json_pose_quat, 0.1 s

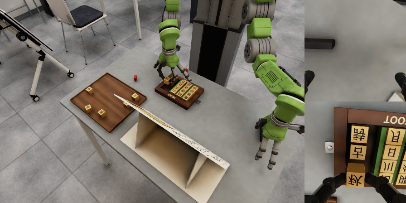R 336 -75 74, 0 0 -100, 4 100 0, 126, tips 18 -96 133, 18 104 128, -18 19 147, -18 -19 147. L 473 406 62, 0 -1 -100, 97 25 0, 126, tips 18 99 131, 18 -103 128, -18 -68 146, -18 68 146. Base. Camera 986 284 782, -51 -38 -77, -53 85 -6
{"right": {"position": [0.336, -0.075, 0.074], "rotation": [0.001, -0.022, -1.000, 0.000], "gripper": 0.126, "thumb": [0.018, -0.096, 0.133], "index": [0.018, 0.104, 0.128], "middle": [-0.018, 0.019, 0.147], "ring": [-0.018, -0.019, 0.147]}, "left": {"position": [0.473, 0.406, 0.062], "rotation": [0.001, 0.612, 0.791, -0.003], "gripper": 0.126, "thumb": [0.018, 0.099, 0.131], "index": [0.018, -0.103, 0.128], "middle": [-0.018, -0.068, 0.146], "ring": [-0.018, 0.068, 0.146]}, "base": [0.000, 0.000, 0.000]}

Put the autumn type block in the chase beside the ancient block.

{"right": {"position": [0.336, -0.076, 0.070], "middle": [-0.018, 0.012, 0.144], "ring": [-0.018, -0.012, 0.145]}, "left": {"ring": [-0.018, 0.067, 0.147]}}
